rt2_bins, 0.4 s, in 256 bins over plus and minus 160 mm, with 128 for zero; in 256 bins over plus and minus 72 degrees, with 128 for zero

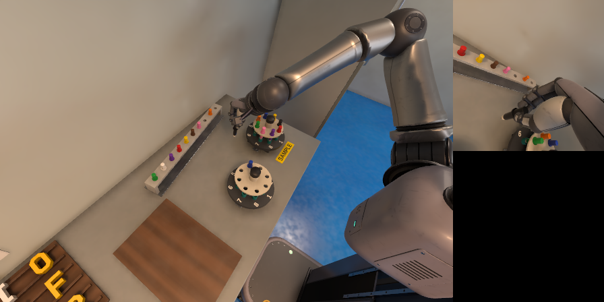R 510 -93 180, 0 1 -100, 89 -45 0, 6, tips 13 30 104, 20 48 105, 5 49 106, -8 35 48. Base. Camera 304 323 630, 30 -54 -79, -82 -57 8

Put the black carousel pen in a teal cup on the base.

0 53 151 127 127 128 105 255 128 128 128 128 128 128 128 128 128 128 128 128 128 128 128
